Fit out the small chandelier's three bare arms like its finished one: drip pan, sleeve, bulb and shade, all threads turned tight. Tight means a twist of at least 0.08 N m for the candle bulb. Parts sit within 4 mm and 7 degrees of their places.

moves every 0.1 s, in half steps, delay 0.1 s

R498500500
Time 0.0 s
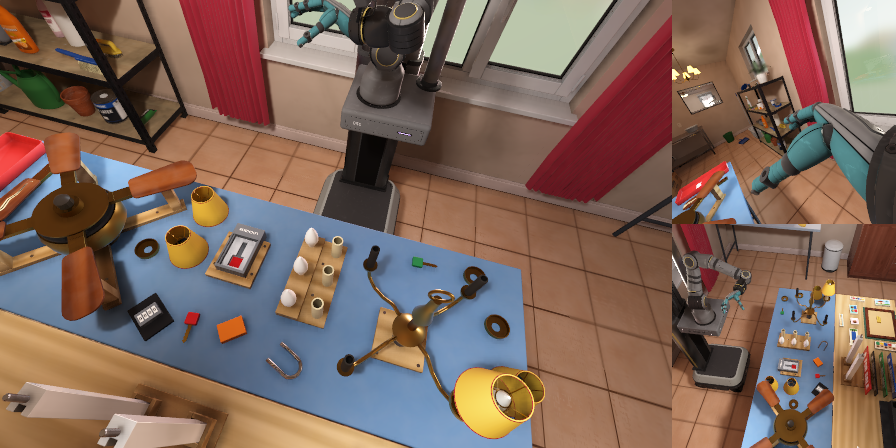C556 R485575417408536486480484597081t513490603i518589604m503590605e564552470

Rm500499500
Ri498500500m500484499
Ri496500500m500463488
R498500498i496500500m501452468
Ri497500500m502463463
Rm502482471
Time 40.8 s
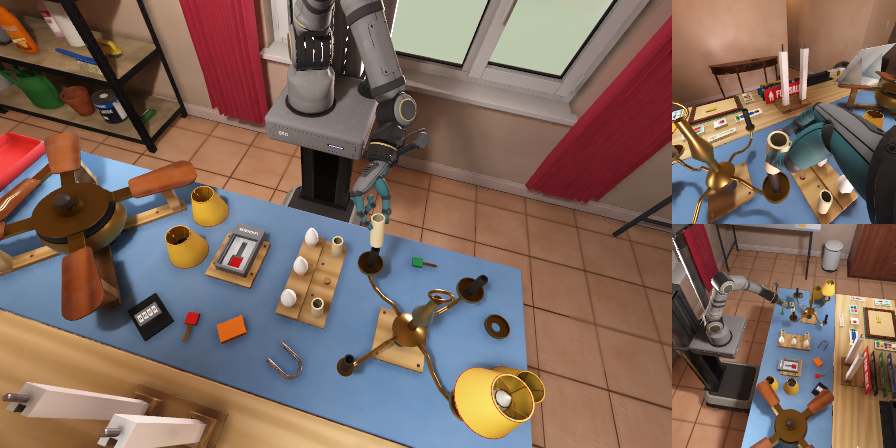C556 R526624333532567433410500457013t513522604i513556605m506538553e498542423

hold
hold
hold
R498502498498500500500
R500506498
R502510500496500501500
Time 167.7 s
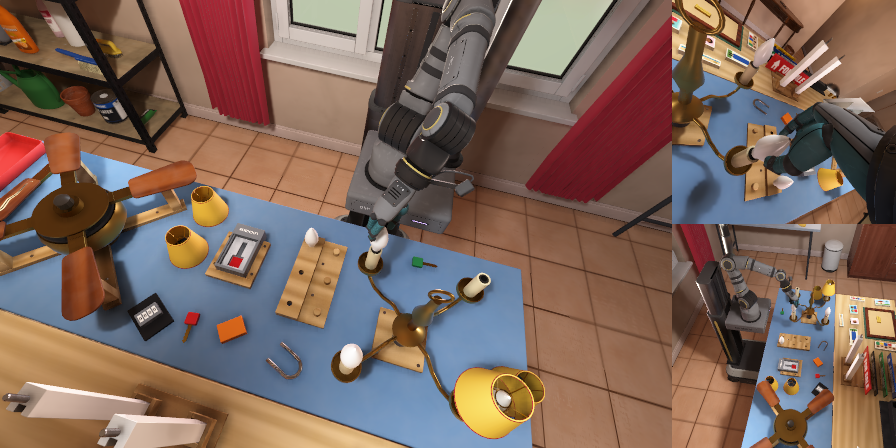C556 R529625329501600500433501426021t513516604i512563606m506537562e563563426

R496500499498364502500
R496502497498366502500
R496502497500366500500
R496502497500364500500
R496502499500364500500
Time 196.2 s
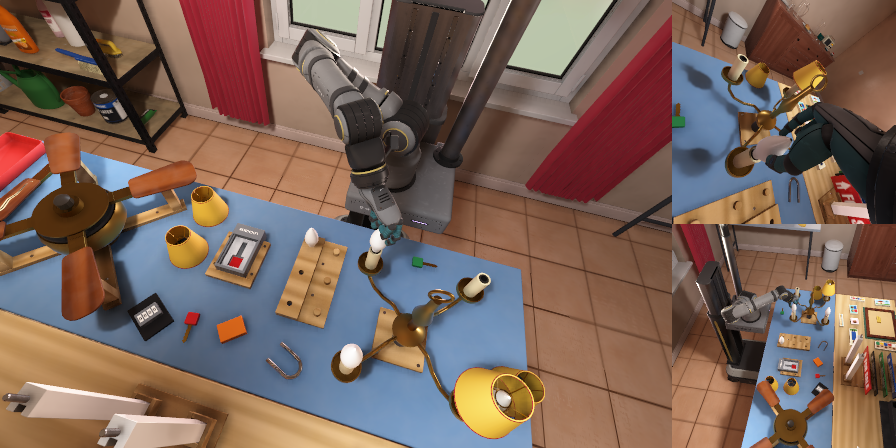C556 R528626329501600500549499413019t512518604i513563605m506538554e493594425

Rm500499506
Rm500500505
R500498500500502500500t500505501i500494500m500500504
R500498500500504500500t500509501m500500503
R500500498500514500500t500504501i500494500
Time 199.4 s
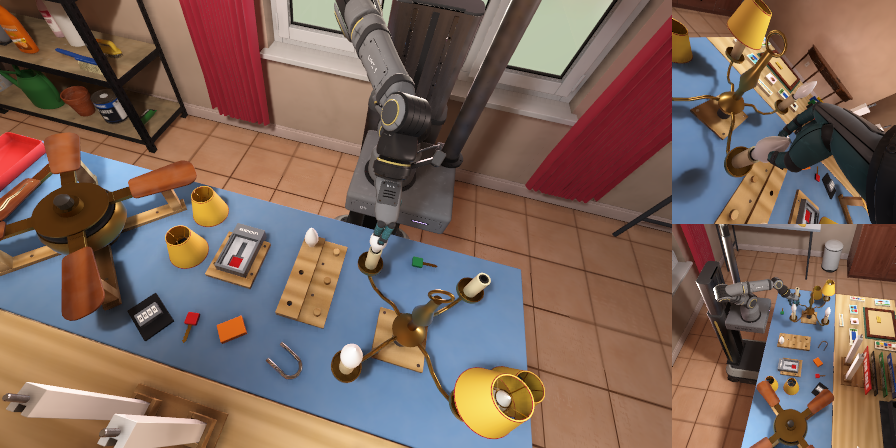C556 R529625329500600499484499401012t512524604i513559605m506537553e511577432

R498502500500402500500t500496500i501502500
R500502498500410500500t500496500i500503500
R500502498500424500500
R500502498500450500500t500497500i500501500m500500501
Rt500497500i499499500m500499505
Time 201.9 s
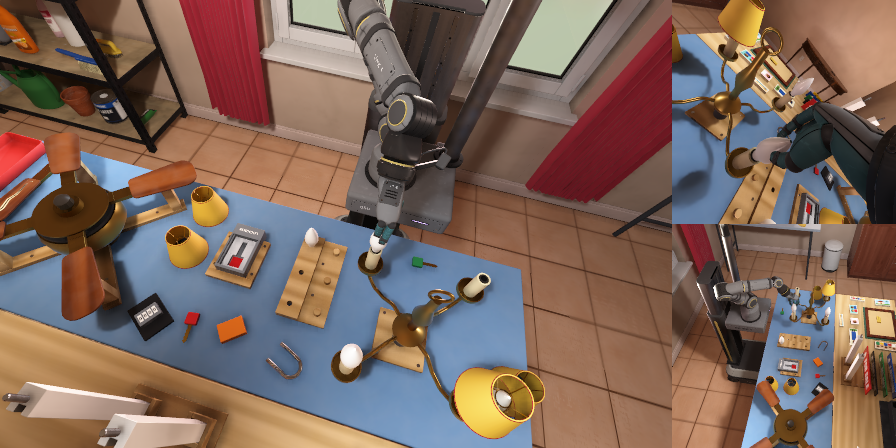C556 R529625329500600499469499405009t509525603i515556605m506537555e517572431

hold
R498500498500500500500t509513496m500501498
hold
hold
hold
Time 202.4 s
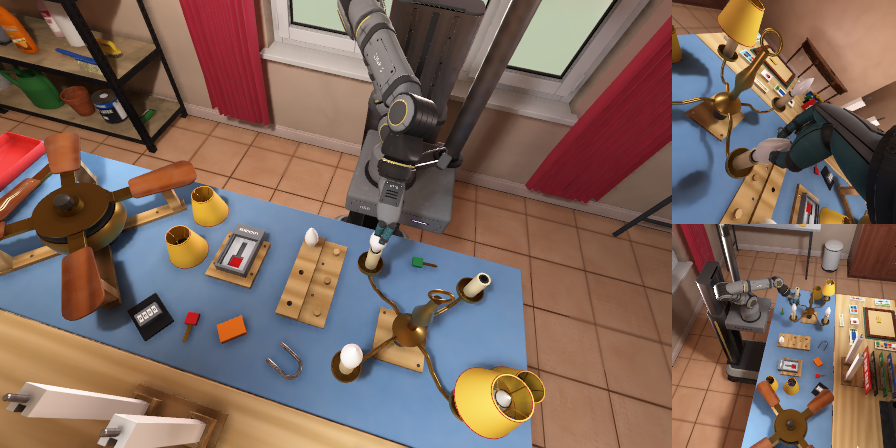C556 R529625328500600499469499405009t512525604i514556605m506538552e517572431

R498500498500500500500
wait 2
Rt499510497
hold
Rt498507498i501491497
Rt499502499i500497499
Rt500499500i500501500
Rt500498500i500501500
Rt500498500i500502500
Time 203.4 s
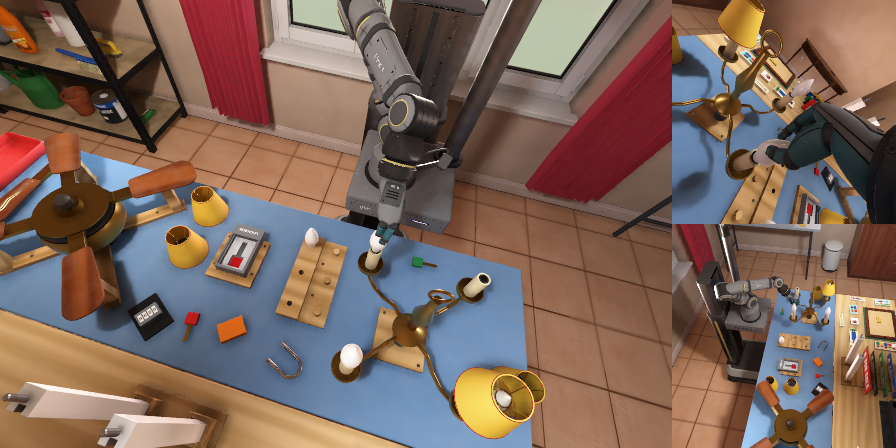C556 R530625328500600498469499405008t518527603i513556605m506538552e517572431

Rt500497500i500502500
Rt499493501i500506500m500500502
Rt496486501i500511500m500499505
Rt495487501
Ri500505500m500500505
Rm500500505
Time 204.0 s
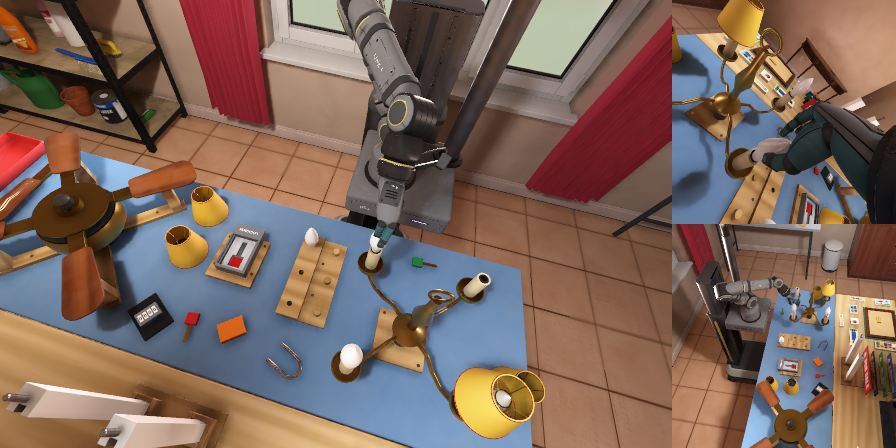C556 R529625328500600499469499405026t515514604i513567605m506537557e517572431

Rm500500505
Rt499500500
R496498501502498500500
R492494503502494500500
R492488503502488500500
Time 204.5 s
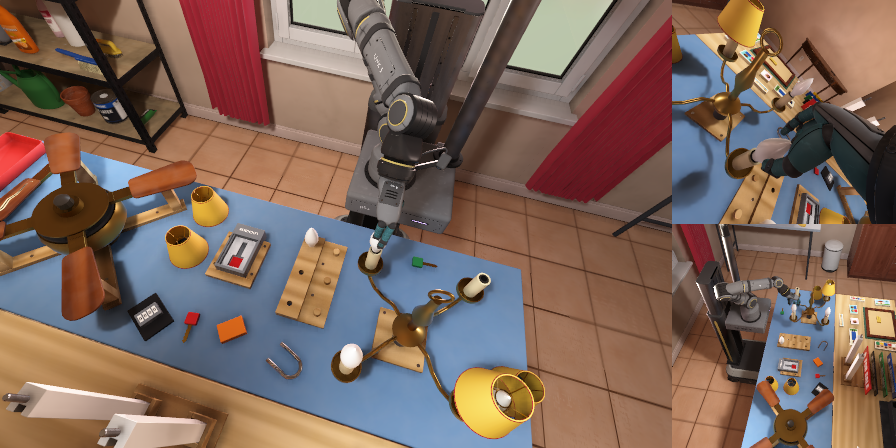C556 R529625329500600499469499405028t513512604i513567605m506537562e516573431

R494480503500480500500
R498470500500472500500
R500460498500468500500
R500452498500470500500
R500444498500476500500
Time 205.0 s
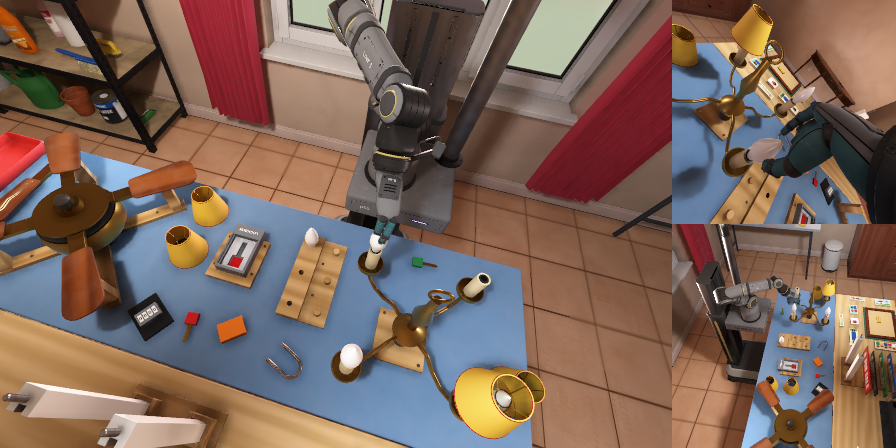C556 R528620329500600499485499401028t513512604i513567605m506537562e510577431

R500444498
R500448498
R500464498
hold
hold
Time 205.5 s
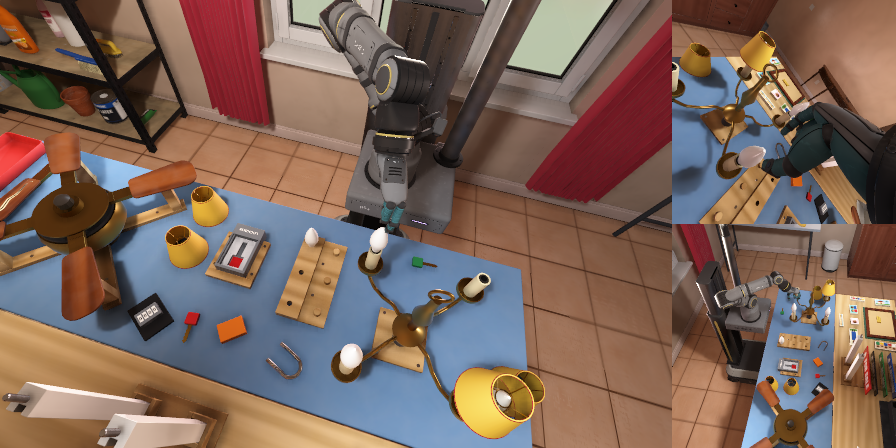C556 R529610329500600499493499400028t513512604i513567605m506537562e508578430

hold
hold
hold
R494504497504498499500
R483514494514498498500e508484485
R468526488526498499500e516470466
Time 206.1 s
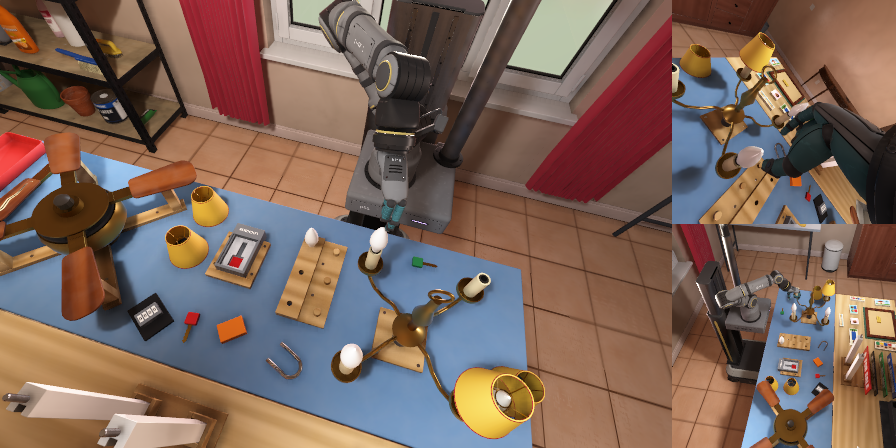C556 R528610329501600502494502400028t513512604i513567605m506537562e508578429

R448538485538498499500e525454446
R427542483548498500500e535446429
R408536488550498500500e548440417
R396520491549500502500e561440411
R389494498541500507500e573444412
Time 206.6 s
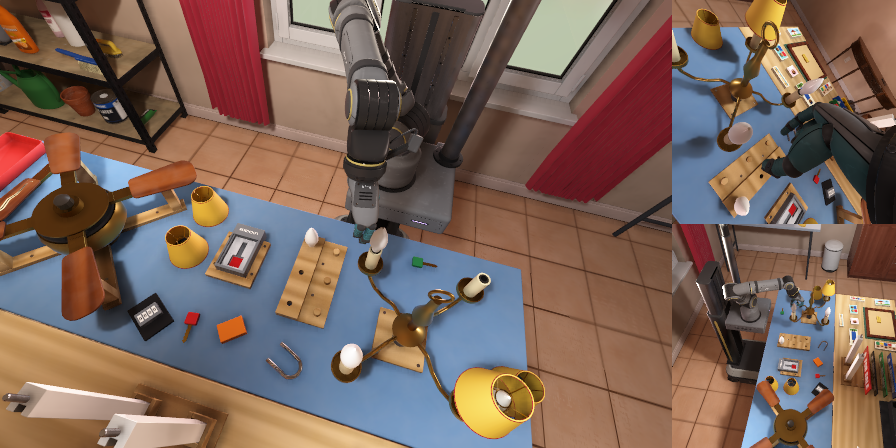C556 R514618328502595532495532405028t513512604i513567605m506537562e515567415

R393468502530500512500e580452419
R406444506520498516500e580462433
R424434508510498517500e572472448
R446436507504498516500e558480462
R466454504e539488477
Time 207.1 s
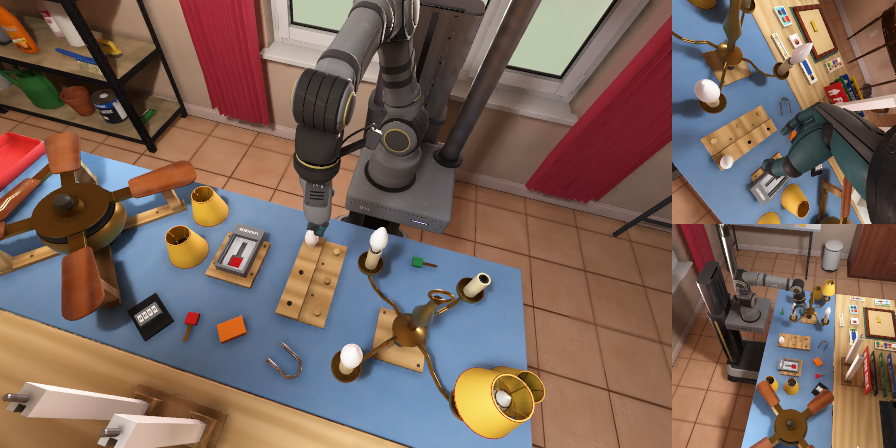C556 R496608329494589546492545411028t513512604i513567605m506537562e530560402

R484474502501498506500
hold
hold
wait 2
R498502500
R498510502501496496500e500500498
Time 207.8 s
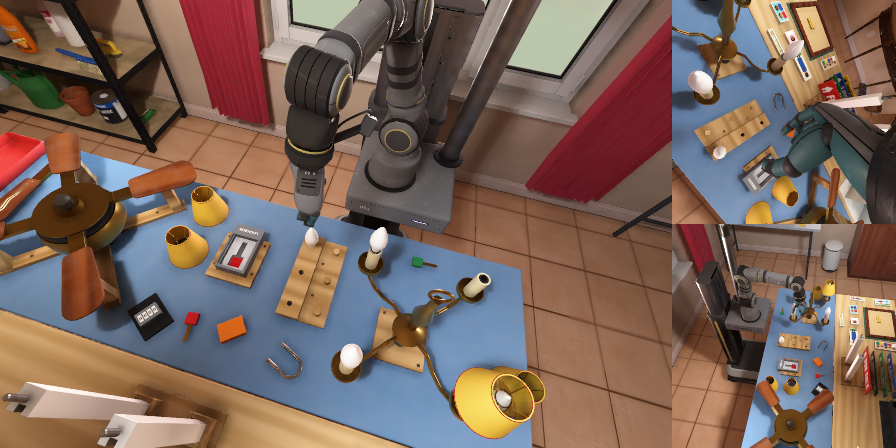C556 R494605330491588546492545411028t513512604i513567605m506537562e532559401

R499526506503490492500e498502496
R497544510504482487500e497502494
R498560518506474481500e497502492
R499574524505468475500e497502490
R500586530500464472500e495502491
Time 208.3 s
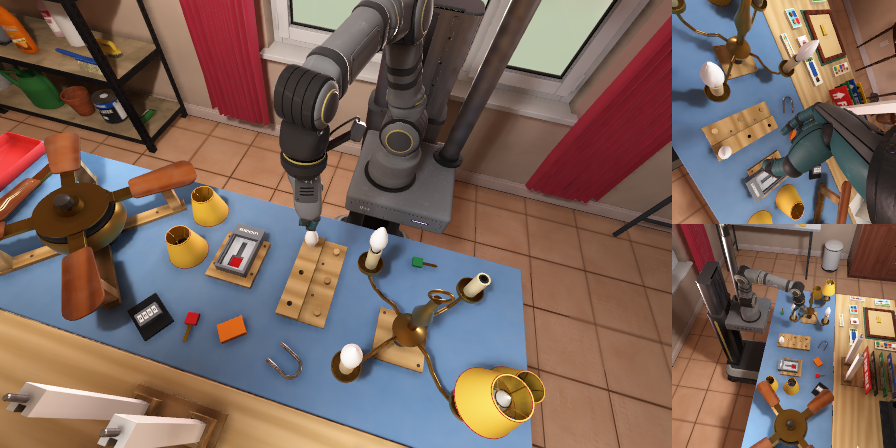C556 R494614332493588548508548413028t513512604i513567605m506537562e532559400

R500592534496462468500e497502490
R499596540490462467500e497500490
R499594542482464468500e498500488
R499592542474468471500e501500490
R497584543467472478500e503500492
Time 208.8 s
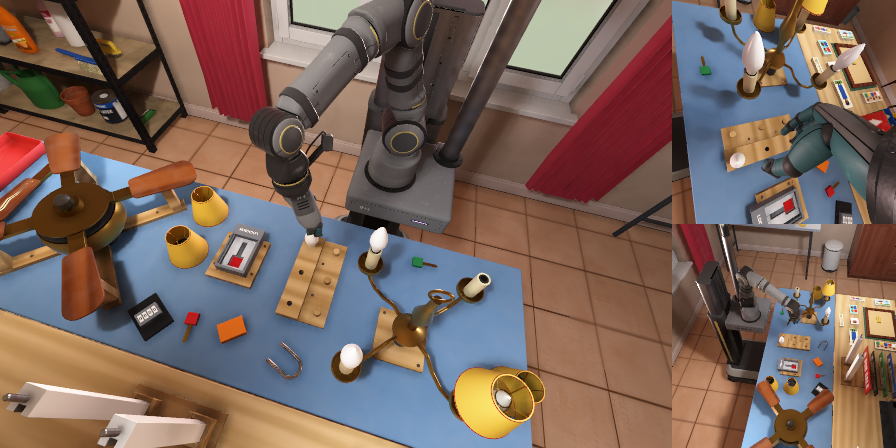C556 R494633340502592540540536415028t513512604i513567605m506537562e531560397

R493578543463478483500e503500494
R491568541462484491500e503500496
R489558538461490497500e504500498
R484548534464494503500e506498499
R484540530467498506500e506498499
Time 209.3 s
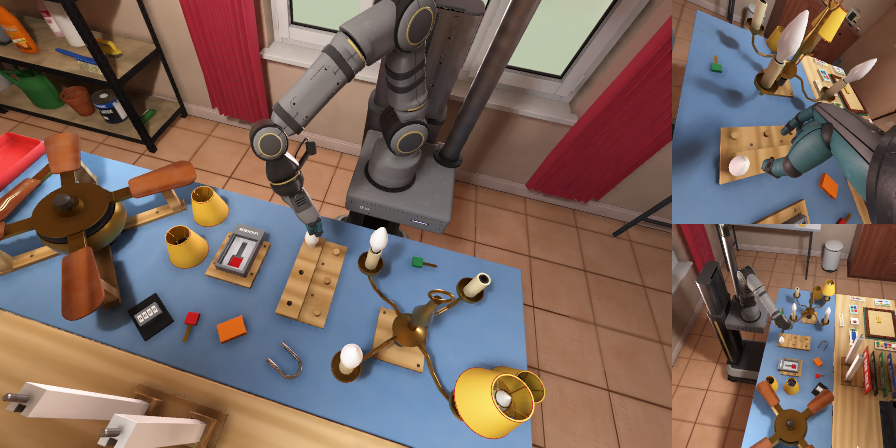C556 R493647347505599515551510415028t513512604i513567605m506537562e532560397

R483532526473500508500e504500499
R487524522479500509500e504500499
R490516515485500508500
R493510509
hold
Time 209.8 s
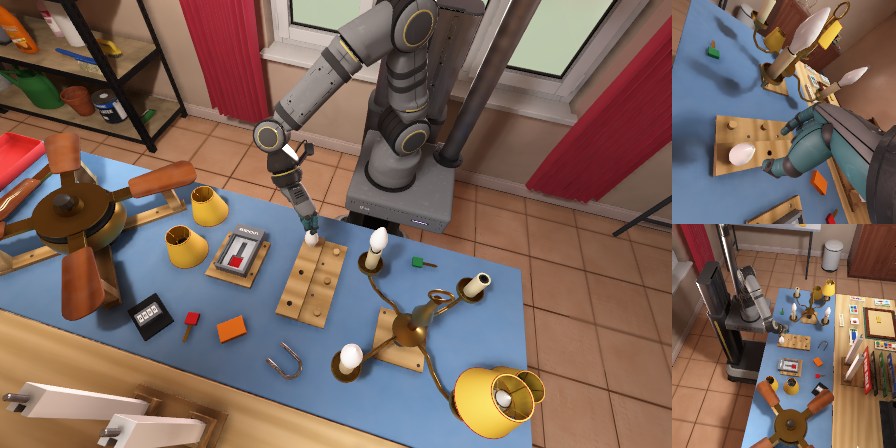C556 R490652351500600500551500414028t513512604i513567605m506537562e532559397

hold
R500500500
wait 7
R504512503
R511528507500502500500
R517548510
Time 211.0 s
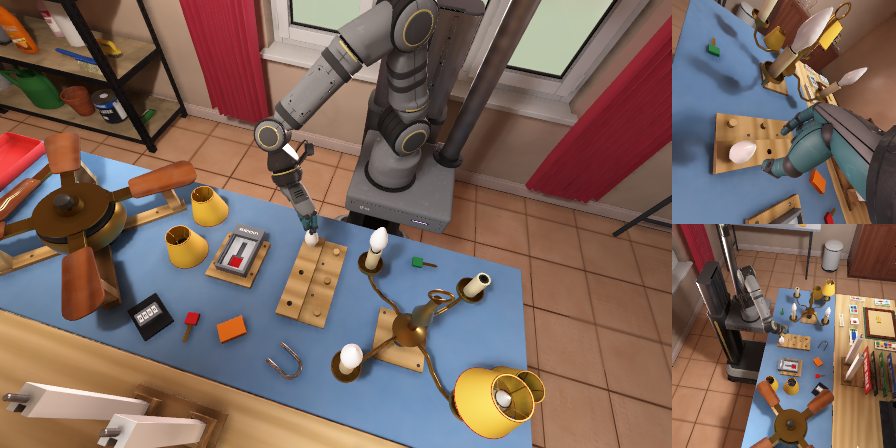C556 R491653351500600500551500414028t513512604i513567605m506537562e532559397

R520560512
R517564510
R511558507
R504544503
R502528502
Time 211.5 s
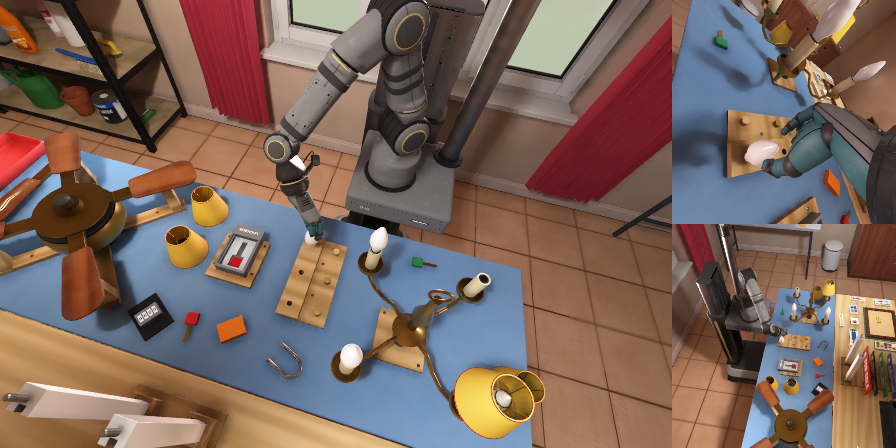C556 R494664353500600500550500414028t513512604i513567605m506537562e527561395

R500514500
hold
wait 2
Rt500503500i500498500
Rt500508500i500492500
Rt500512500i500489500
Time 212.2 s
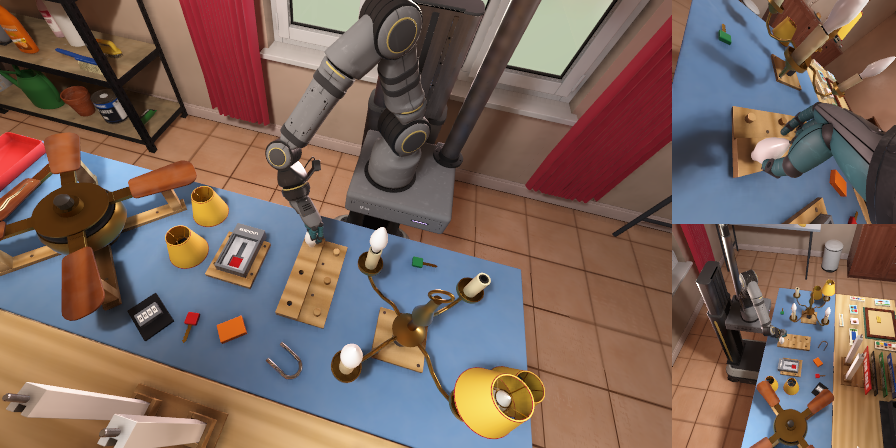C556 R494667353500600500550500414027t513513604i513566605m506537562e526562394

Rt500511500i500489500
Rt500501500i500499500
Rt500504499i500495499m500500499
Rt500508498i501491498m500500497
Rt500510498i501490498
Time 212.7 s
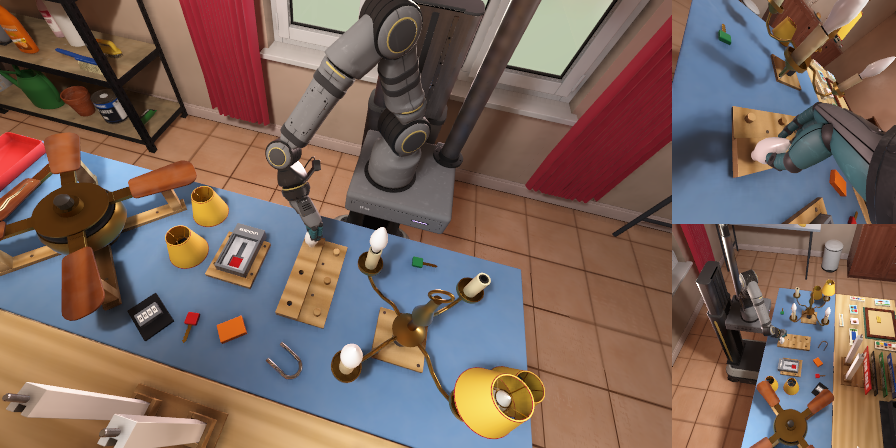C556 R494667353500600500550500414012t513522604i513556605m506537560e526562394

R500498498t501511497i502490497m500500497
R500490498t501512497m500500497
R500478498i501490497
R502458500502496498500m500500497
R508442499504492498500
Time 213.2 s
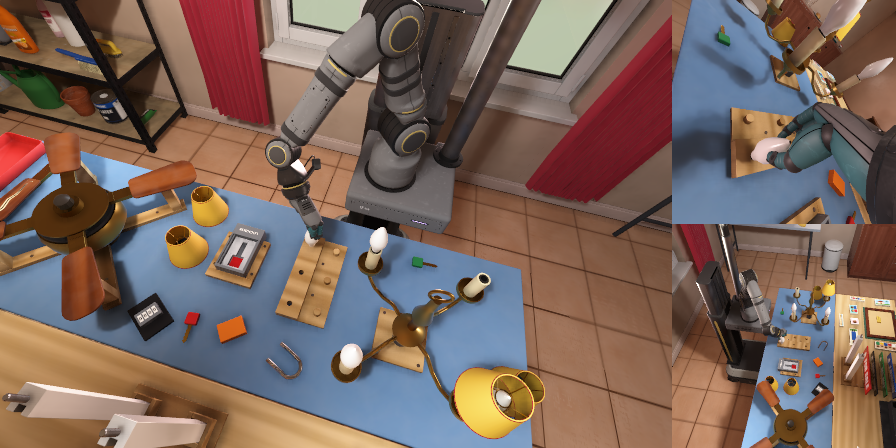C556 R494664353500600500551500414011t513523604i513556605m506537557e528561395

R524428495510484497500
R541418491516476496500m500500498
R559412486520468495500
R571408485524464495500
R581408484524460495500m500501498
